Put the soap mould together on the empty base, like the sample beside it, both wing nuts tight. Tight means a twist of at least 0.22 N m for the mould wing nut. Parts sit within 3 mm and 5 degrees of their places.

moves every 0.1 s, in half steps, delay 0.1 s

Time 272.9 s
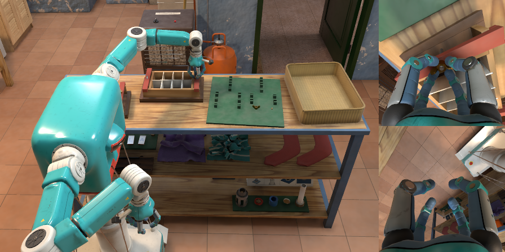C541 R446754431500600500508500600034t500476623i524500623m500524623r476500623e389716389 L495781682501600499514499401019t500516624i516500623m500484624r484500623e423721678

L500498500500604500500t500498500
L500498500500604500500
L500498500500604498500m500502499
L500500500500598498500t500497499
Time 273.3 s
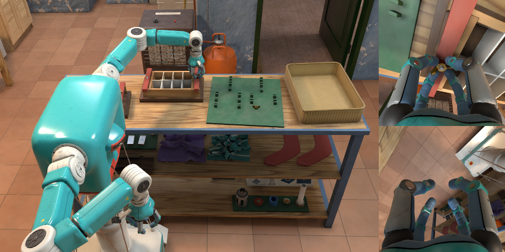C541 R446754431500600500508500600034t500476623i524500623m500524623r476500623e389716389 L495781682500600499442499418020t500517624i516500623m500483623r484500623e423722679

L500498500500562500500
L502498500500524500500t500497498m500503499
hold
L500498500t500496498m500504499
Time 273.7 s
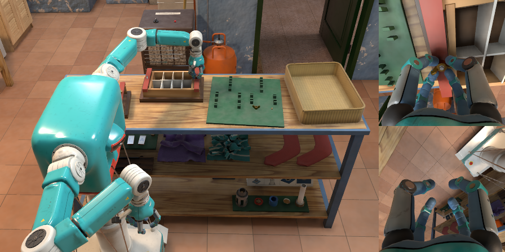C541 R446754431500600500508500600034t500476623i524500623m500524623r476500623e389716389 L495781682500600499417500444021t500517624i516500623m500483623r484500623e423722679

L500498500500500500500t500498498i502500500m500501499r498500500
L500496500500490500500
L500494500500480500500t500498498
L500488500500474500500
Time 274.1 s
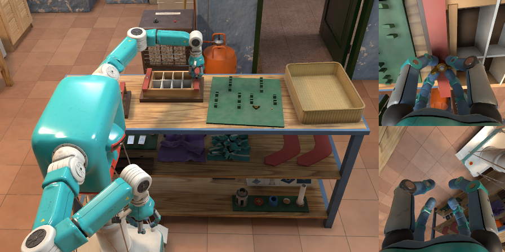C541 R446754431500600500508500600034t500476623i524500623m500524623r476500623e389716389 L495782682500600499421500439021t500518623i517500623m500484623r483500623e423722679

L500478500500474500500m500500499
L499458498500474500500
L499446496500472500500t500499500
L507454489500466498500t500501501m500499501
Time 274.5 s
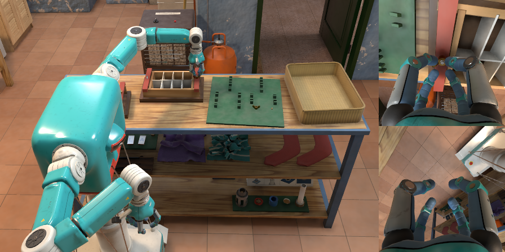C541 R446754431500600500508500600034t500476623i524500623m500524623r476500623e389716389 L496775682501600499435500424019t500516622i518500623m500484622r482500623e423721678

L513474481500458500500t500502501
L519490472500448500500m500499501
L525498467500438500500
L526498463500432500500
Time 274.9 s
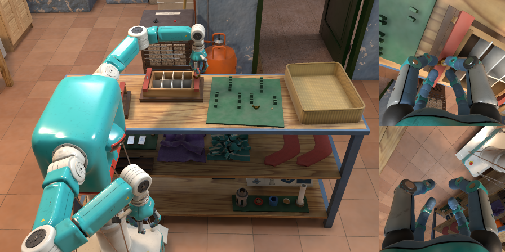C541 R446754431500600500508500600034t500476623i524500623m500524623r476500623e389716389 L500771676501600499471500404021t500517623i518500623m500483623r482500623e426720677

L526498463500430500500e526504488
L523498464500430500500e526502488
L523498464500430500500
L526498463500430500500
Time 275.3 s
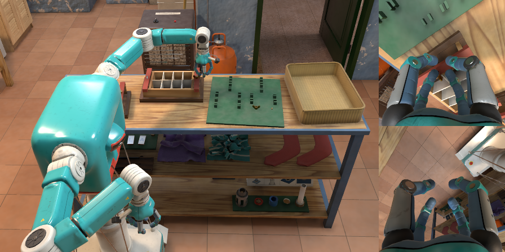C541 R446754431500600500508500600034t500476623i524500623m500524623r476500623e389716389 L504771669501600500516499401022t500518623i518500623m500483623r482500623e431721675

L526498463502430500500
L526498463500430500500
L525498465500430500500
L525498465500430500500
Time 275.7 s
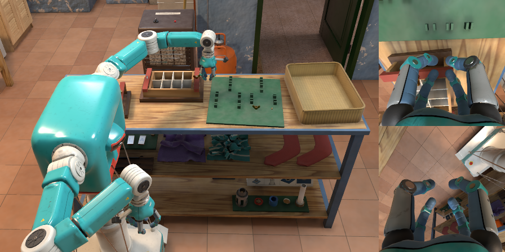C541 R446754431500600500508500600034t500476623i524500623m500524623r476500623e389716389 L510771661500600500563500423022t500518623i518500623m500483623r482500623e437723671

L523498464500430500500
L526496463500430500500
L526498463500430500500
L526498463500430500500
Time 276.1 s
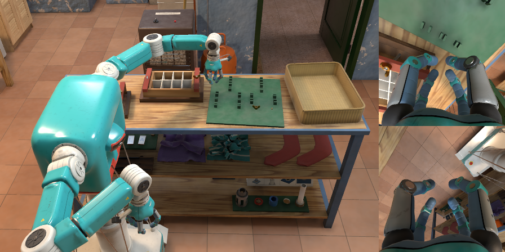C541 R446754431500600500508500600034t500476623i524500623m500524623r476500623e389716389 L517771652500600500596500471022t500518623i518500623m500483623r482500623e445725665

L523498464502430500500
L523496464502430499500
L524498463500430498500
L525498465500432500500
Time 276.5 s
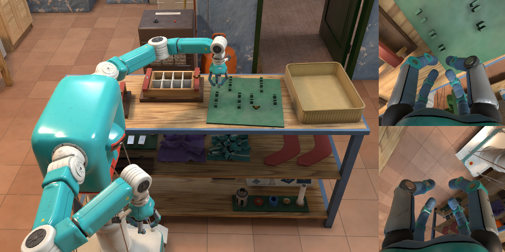C541 R446754431500600500508500600034t500476623i524500623m500524623r476500623e389716389 L521771645500600500599500516022t500518623i518500623m500483623r482500623e450726661

L523498466500436500500
L519496474500450500500
L510496484500466500500
L504498493500482500500
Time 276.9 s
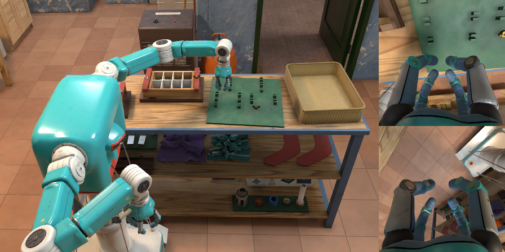C541 R446754431500600500508500600034t500476623i524500623m500524623r476500623e389716389 L526771638500600500583500555022t500518623i518500623m500483623r482500623e455726655

L500498498
hold
hold
B504500500
B514500500
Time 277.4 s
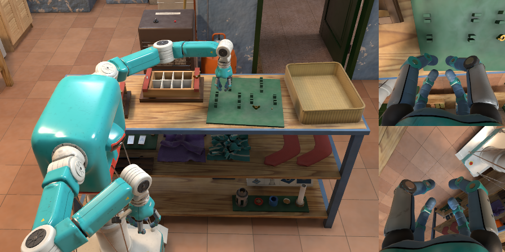C541 R446754431500600500508500600034t500476623i524500623m500524623r476500623e389716389 L527771638500600500580500559022t500518623i518500623m500483623r482500623e457726654

B528500500
L506502499500500500500 B541500500
B551500499
B555500499
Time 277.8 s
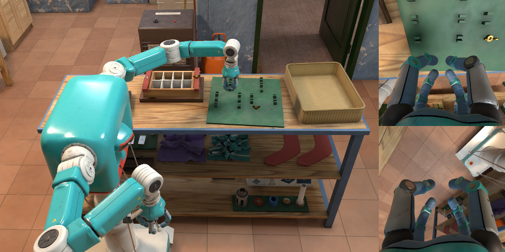C541 R457754430500600500508500600034t500476623i524500623m500524623r476500623e400716388 L538771637500600500580500559022t500518623i518500623m500483623r482500623e468726653

B555500499
B551500499
B543500499
B530500499
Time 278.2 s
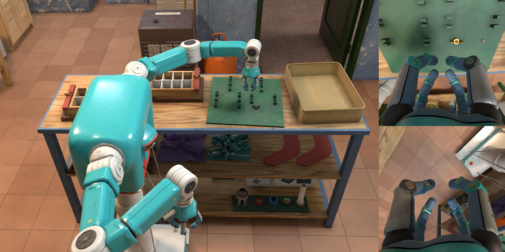C541 R483754428499600500508500600034t500476623i524500623m500524623r476500623e427716386 L564771635500600500580500559022t500518623i518500623m500483623r482500623e495726651

B515500499
hold
hold
hold
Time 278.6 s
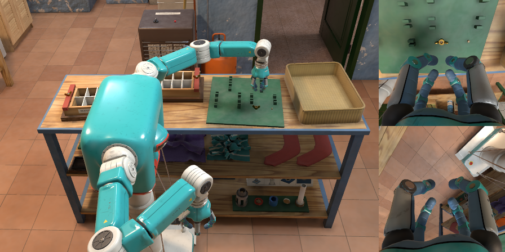C541 R488754428500600500508500600034t500476623i524500623m500524623r476500623e431716386 L569770634500600500581500559022t500518623i518500623m500483623r482500623e499726651

hold
hold
hold
L498518501 B500500500
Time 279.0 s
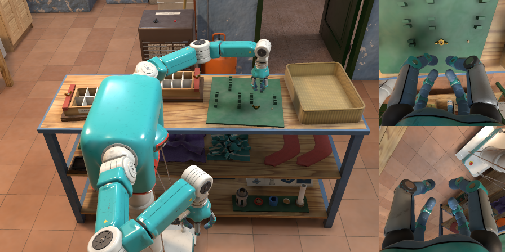C541 R488754428500600500508500600034t500476623i524500623m500524623r476500623e431716386 L569771634500600500581500559022t500518623i518500623m500483623r482500623e499726651

L500546502
L499576504500498500500
L497592505
L495590503
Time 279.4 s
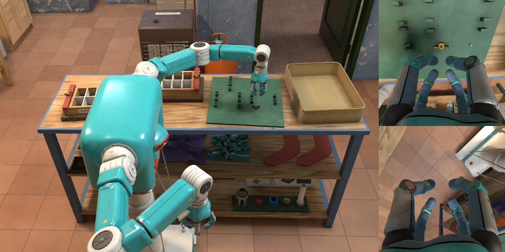C541 R489754428500600500508500600034t500476623i524500623m500524623r476500623e431716386 L570780635500600500580500560022t500518623i518500623m500483623r482500623e498731651

L498576501
L500558500
L498540501
L498524500
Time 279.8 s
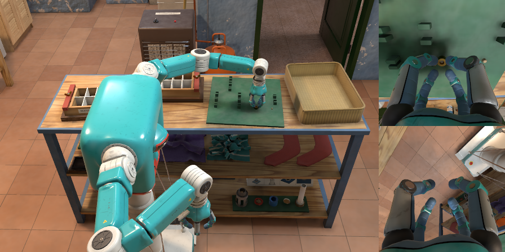C541 R488754428500600500508500600034t500476623i524500623m500524623r476500623e431716386 L569799635500600500580500560022t500518623i518500623m500483623r482500623e498740650

L498514501
L500506500
hold
hold
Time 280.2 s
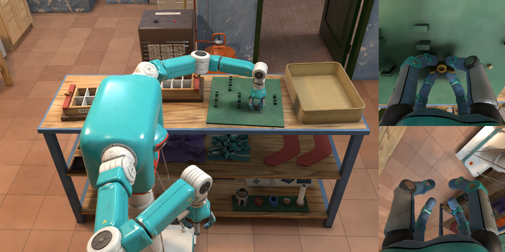C541 R488754428500600500508500600034t500476623i524500623m500524623r476500623e431716386 L569801635500600500580500560021t500518623i518500623m500483623r483500623e498740649

Lt500496500i496500500m500504500r504500500
Lm500505500
Lt500496500i495500500r505500500
Lt500496500i495500500m500505500r505500500
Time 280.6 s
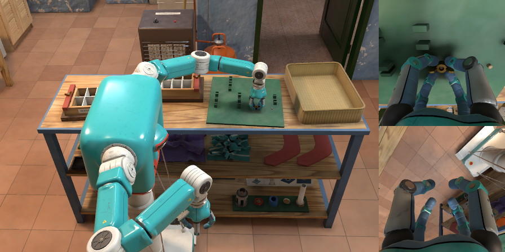C541 R488754428500600500508500600034t500476623i524500623m500524623r476500623e431716386 L569801635500600500580500560017t500515623i516500623m500485623r485500623e498740649

Lt500501500i501500500m500500499r505500500
L498504501t500496498i494500497m500506497r505500497
Lt500492495i488500493m500512493r511500493
Lt500488494i482500490m500517491r515500491
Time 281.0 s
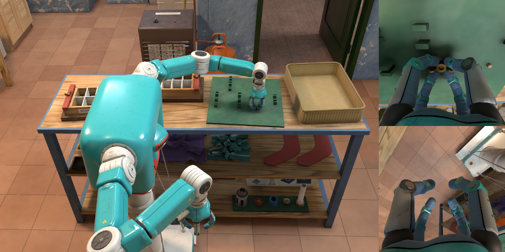C541 R488754428500600500508500600034t500476623i524500623m500524623r476500623e431716386 L570801635501600500580500560015t500514623i515500623m500486623r488500623e498740649

L498500501i483500491r514500492
L498490501t500490495i484500492m500515492
L498478501
L500456502
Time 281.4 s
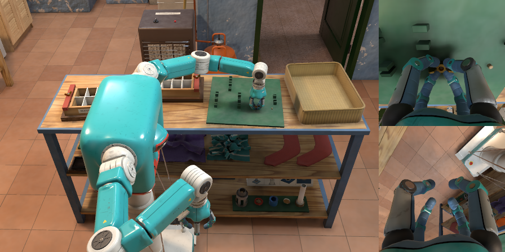C541 R488754428500600500508500600034t500476623i524500623m500524623r476500623e431716386 L569801635500600500580500560011t500512622i514500622m500488622r489500622e498740649

L498438501500498500500
L495414505500490500500
L488400514500480500500
L477408525500464500500
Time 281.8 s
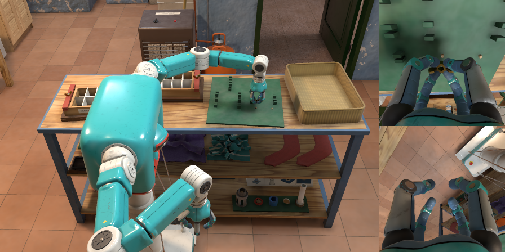C541 R488754428500600500508500600034t500476623i524500623m500524623r476500623e431716386 L569786636500600500577500564011t500512622i514500623m500488622r489500622e497732653

L468430539500448500500
L461458548500438500500
L459480550500432500500
L461494550500430500500i483500491m501515492
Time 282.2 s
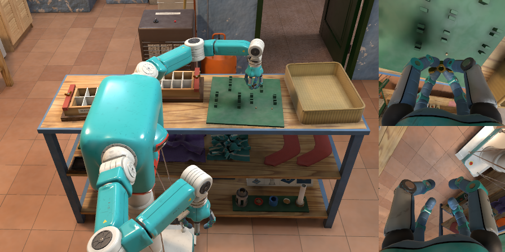C541 R488754428500600500508500600034t500476623i524500623m500524623r476500623e431716386 L563774644500600500551500586011t500512622i514500623m500488622r489500622e492727659

L461496552500430500500m501515492r513500493
L459498552500432500500m501515492
L459496552502432500500m501515492
L459496552502432500500m502515492
